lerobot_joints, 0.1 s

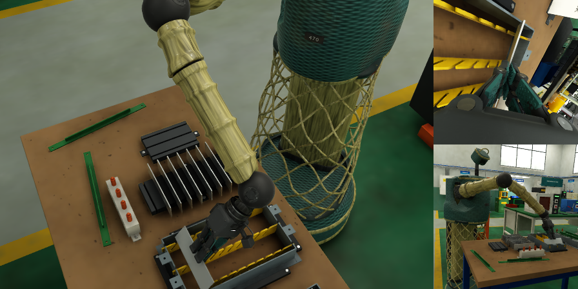R joints 106 9 50 86 70 71 30, 902 -15 82, 52 -39 -76, 62 -45 65, 2. Torso joints 701. Base. Camera 1397 290 1166, -58 -30 -76, -46 89 0
{"j1.pos": 105.7, "j2.pos": 9.2, "j3.pos": 50.3, "j4.pos": 85.8, "j5.pos": 69.8, "j6.pos": 70.9, "j7.pos": 29.9, "grip.pos": 2, "t1.pos": 701.3, "forward.pos": 0.0, "left.pos": 0.0, "turn_left.pos": 0.0}

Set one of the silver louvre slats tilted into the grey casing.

{"j1.pos": 104.6, "j2.pos": 9.2, "j3.pos": 49.6, "j4.pos": 84.3, "j5.pos": 68.8, "j6.pos": 69.7, "j7.pos": 29.7, "grip.pos": 0, "t1.pos": 701.4, "forward.pos": 0.0, "left.pos": 0.0, "turn_left.pos": 0.0}
